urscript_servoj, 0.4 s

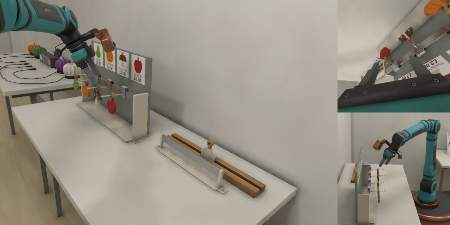R joints -33 1 96 -27 74 90, 652 269 1013, 38 -27 -89, 76 64 13, 82. Camera -36 -448 1271, 81 45 -38, 50 -86 7
servoj([-0.5754, 0.0112, 1.6792, -0.4640, 1.2888, 1.5767])
rq_move(65)

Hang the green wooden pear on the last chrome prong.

servoj([-0.3839, -0.0424, 1.7309, -0.3683, 1.2847, 1.5587])
